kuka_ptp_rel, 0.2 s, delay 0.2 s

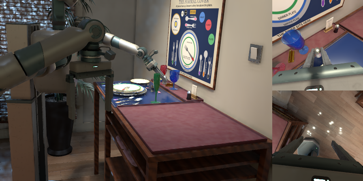R joints 108 105 -79 130 -75 115 -103, 275 -550 222, 0 0 -100, -77 -64 0, 128. L joints 113 79 -129 99 85 -28 10, 674 541 91, 68 -17 -71, -23 -97 0, 27. Torso joints 656. Base. Camera 381 -1439 532, 4 97 -26, 100 -3 4

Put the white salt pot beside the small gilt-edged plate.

R: PTP_REL {A1 -0.81, A2 -0.11, A3 0.97, A4 -0.11, A5 0.28, A6 0.02, A7 0.06}
L: PTP_REL {A1 -6.75, A2 0.41, A3 7.75, A4 -8.56, A5 14.52, A6 -7.78, A7 -21.40}
L: GRIP(0.0)
SET_torso({t1 -2.0})
